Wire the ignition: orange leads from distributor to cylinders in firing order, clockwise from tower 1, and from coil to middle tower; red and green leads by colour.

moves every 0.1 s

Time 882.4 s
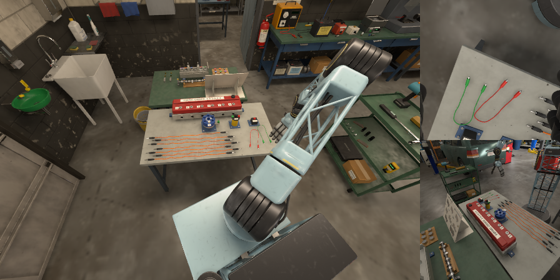C555 R623726426500600500411500454152t500408676i530590678m500590678r470590678e597566359

hold
Ri500503499r500503499
Ri500513494r500513494
Ri500520490r500520490
Ri500527483r500527483
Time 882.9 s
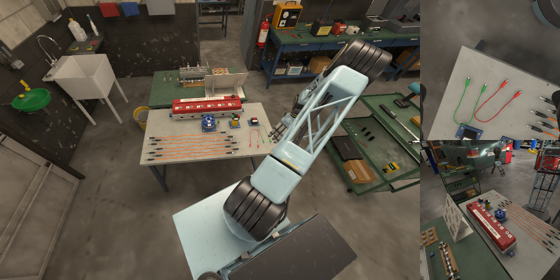C555 R623726426500600500411500454152t500408676i530606671m500590678r470606671e597566359

Ri500521485r500521485
Ri500514489r500514489
Ri500507494r500507494
hold
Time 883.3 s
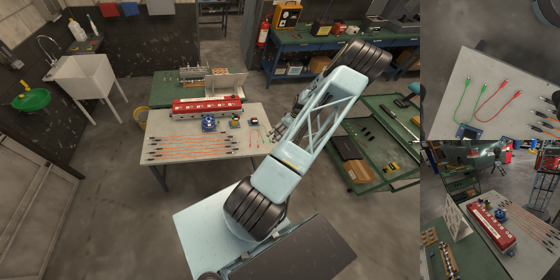C555 R624726426500600500411500454152t500407676i530624658m500590678r470624658e597566359

hold
R500500500500505500500t500504500m500497500
R500500500500513500500t500507500m500493500
R500499500500524500500t500510500m500490500
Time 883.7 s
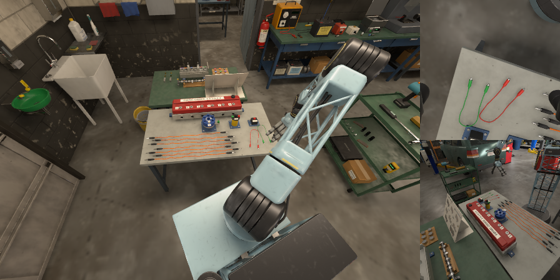C555 R624726426500600500406500465148t500413676i530625657m500584679r470625657e597566360

R500499500500533500500t500510499m500490499
R499499500500540500500t500509499m500490499
R499500500500544500500t500508500m500490500
R499500500500545500500t500507500m500490500
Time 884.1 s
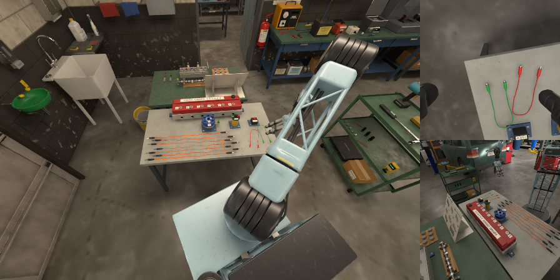C555 R623726426500600500402500521124t500424676i530625657m500571678r470625657e591565364

R500500500500544500500t500506500m500489500
R500500499500539500500t500507500m500489500
R500500500500531499500t500507500m500489500
R500500500500519500500t500508499m500489500
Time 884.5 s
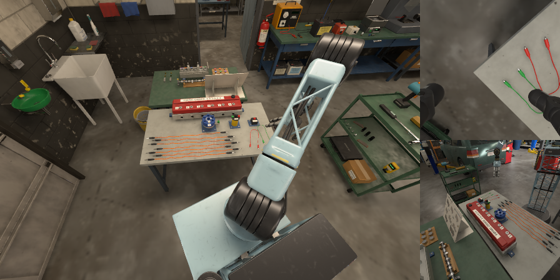C555 R624726426500600500425500566103t500431676i530625657m500558678r470625657e584564368

R500500500500508500500t500509499m500489500
Rt500509500m500489498
Rt500509500m500489492
Rt500509500m500489487
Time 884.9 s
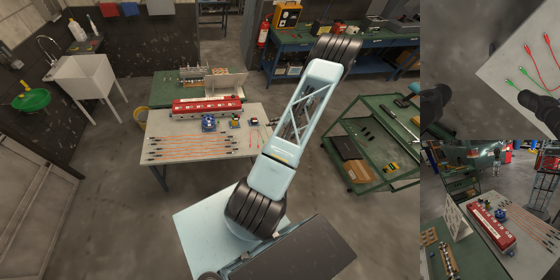C555 R624726426500600500427500568078t500441676i530625657m500542673r470625657e583564369

Rt500509500m500489485
Rt500509499m500490490
R500499500t500510494m500490495
Rt500511490m500490499e495501501
